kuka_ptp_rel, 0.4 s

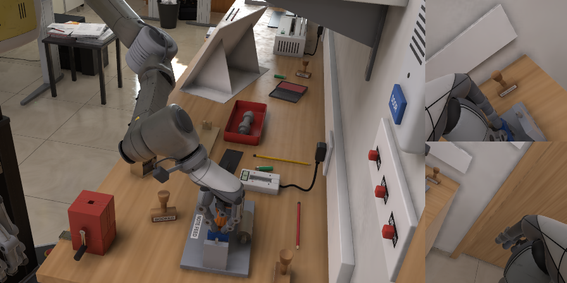R joints 7 47 4 131 40 -93 28, 523 -424 231, 0 0 -100, 100 0 0, 104, tips 9 -10 133, 25 112 135, 7 113 135, -11 113 131. L joints 61 4 -69 60 21 -79 90, 734 -74 86, 1 0 -100, -95 -30 -1, 0, tips 17 -41 132, 17 -62 134, 7 -47 80, -11 -43 71. Torso joints 889. Base. Camera 988 -706 690, -35 79 -51, 90 44 6

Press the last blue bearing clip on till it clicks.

R: PTP_REL {A1 -0.25, A2 -0.04, A3 0.09, A4 0.30, A5 -0.09, A6 0.01, A7 0.05}
L: PTP_REL {A1 0.84, A2 0.81, A3 -0.25, A4 1.90, A5 0.97, A6 -1.35, A7 0.43}
L: GRIP(36.1)
L: SET_thumb({thumb_x -3.3, thumb_y 15.0, thumb_z -0.3})
L: SET_index({index_x -1.1, index_y -13.4, index_z -0.3})
SET_torso({t1 1.0})
